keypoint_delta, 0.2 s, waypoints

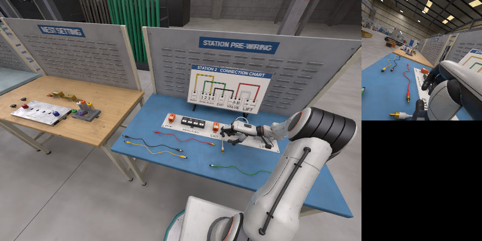R 293 699 498, -51 86 4, -74 -46 49, 15, tips 24 41 155, 25 93 157, 9 62 105, -14 58 93, -30 55 85. Base. Camera 780, 0 72 69, 100 0 0

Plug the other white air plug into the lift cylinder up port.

R486513529529502448528517438t500500500i499500500m500500500r500500500l500500500 B500500500
